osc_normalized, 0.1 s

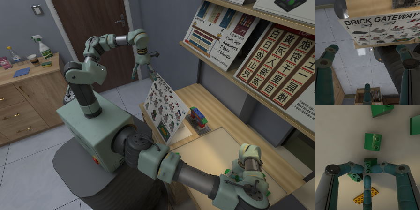R 378 -529 23, 0 0 -100, -92 -38 0, 21, tips 0 -18 132, 16 9 133, -16 9 132. L 483 180 336, 0 0 -100, 0 -100 0, 142, tips 0 82 147, 71 -41 147, -71 -41 147. Base. Camera -127 -508 944, 51 51 -70, 65 -76 -8

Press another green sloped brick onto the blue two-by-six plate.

[0.000, 0.000, 0.000, 0.000, 0.000, 0.000, 0.71, 0.000, 0.000, 0.000, 0.000, 0.000, 0.000, 0.000, 0.000, 0.000, 0.000, 0.000, 0.000, 0.000, 0.000, 0.000, -1.00, 0.000, 0.000, 0.000, 0.000, 0.000, 0.000, 0.000, 0.000, 0.000, 0.000, 0.000, 0.000]
